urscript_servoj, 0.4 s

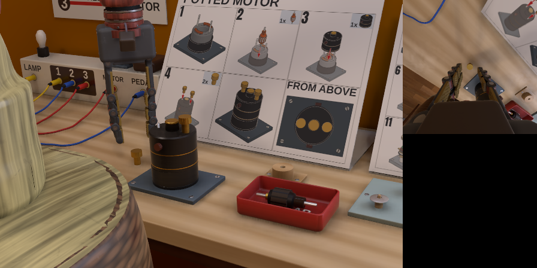R joints -19 10 38 103 0 29 -25, 473 149 72, -1 -1 -100, 69 -72 0, 42. Torso joints 265. Camera -253 -459 411, 78 51 -36, 53 -85 -5
servoj([-0.3245, 0.1678, 0.6718, 1.8055, -0.0059, 0.5043, -0.4352])
rq_move(175)
set_torso([0.265])

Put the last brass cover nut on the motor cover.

servoj([-0.3265, 0.1649, 0.6784, 1.8102, -0.0095, 0.4848, -0.4540])
